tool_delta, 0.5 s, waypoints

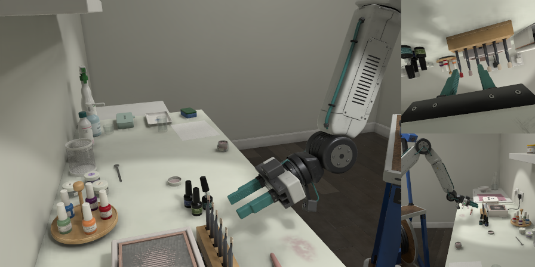R 66 379 573, -88 41 -23, 25 -1 -97, 43. Camera 1222, -1 36 93, 100 3 0

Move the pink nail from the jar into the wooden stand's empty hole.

R491500462500500500516
